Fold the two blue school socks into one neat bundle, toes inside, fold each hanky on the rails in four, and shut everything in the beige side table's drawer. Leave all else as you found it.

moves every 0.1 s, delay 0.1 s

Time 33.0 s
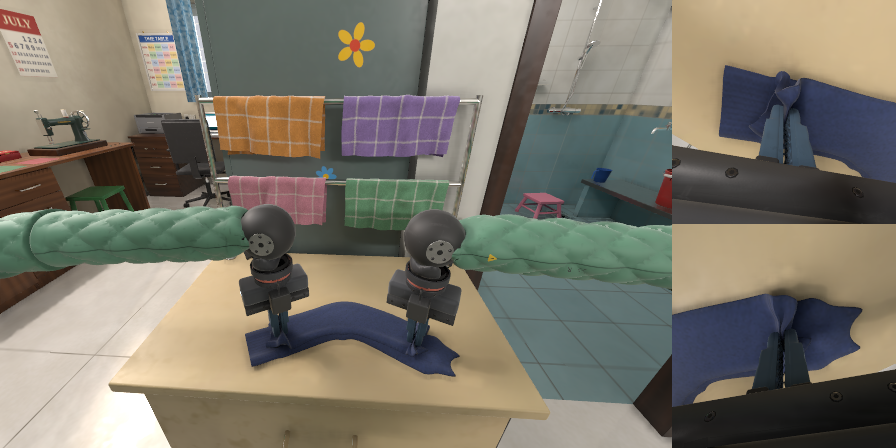C527 R537607339500600500588500452004e660555313 L473607344500600500590500543004e348556335 E506526

L500499499
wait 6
R500500499 L500500499
hold
hold
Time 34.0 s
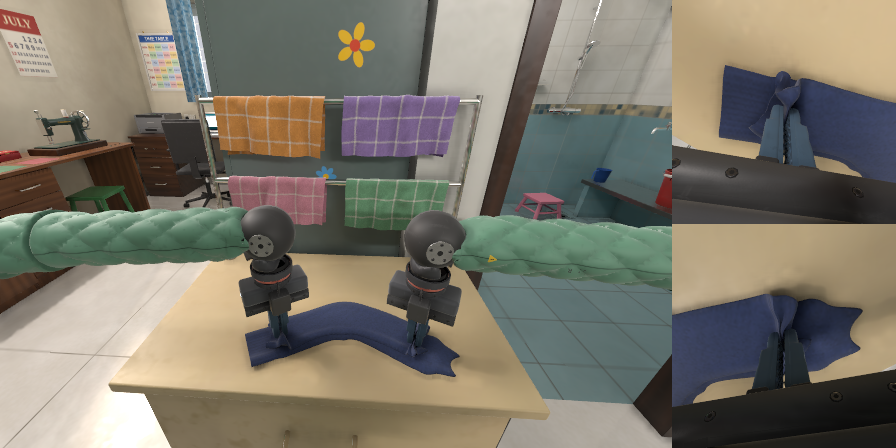C527 R537607339500600500588500452004e660556313 L473607344500600500590500543004e348557335 E506526

R501499499500500500510 L500499499501499500510
R502499498500500500506 L499499498501499500506
R503499498500500500511 L498499498500500500511
R503499498 L498499498
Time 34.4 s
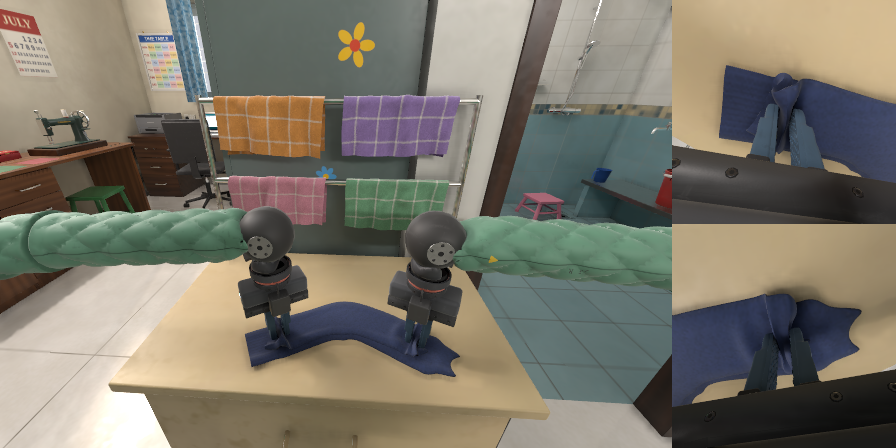C527 R537607339500600500588500452010e660556312 L472607344500600500590500544012e347557334 E506526

R503498497500500500510 L498499498500500500508
R503499497 L497499497
R503499497500500500505 L497499497500500500505
R503500498 L497499498
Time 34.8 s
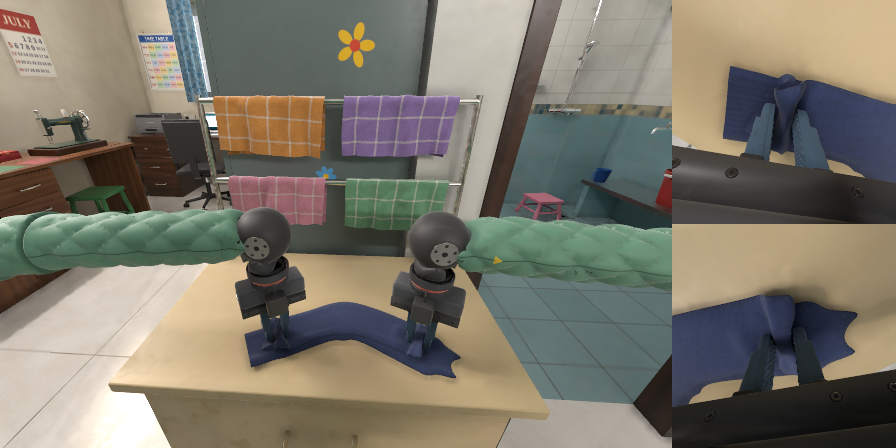C527 R539607338500600500588500452025e661556311 L471607343500600500590500544025e346557333 E506526

R503500498500500500505 L497499498500500501505
R503500498 L497500498
R503499497500500500506 L498500498500500500506
R503500497 L498500498
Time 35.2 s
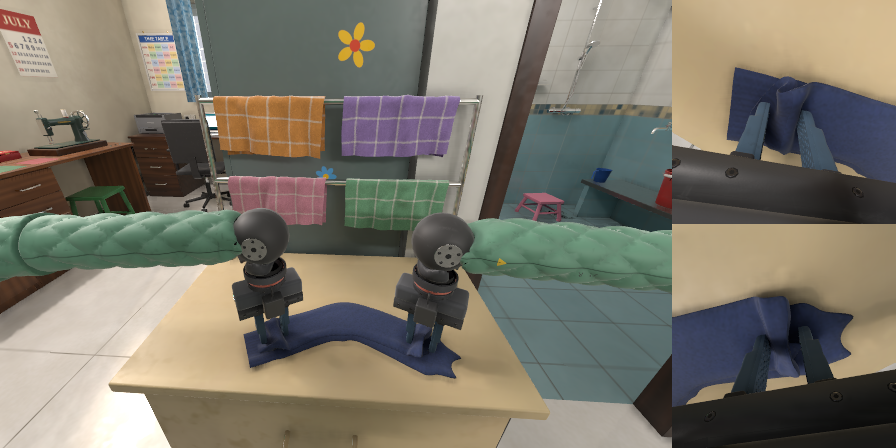C527 R540608338500600500588500452036e662556310 L470608343500600500590500544036e345557332 E506526

R503500497500500500505 L498499497500500500505
R503500498 L497500497
R503499498500500500505 L497500498500500500505
R503500498 L497499498
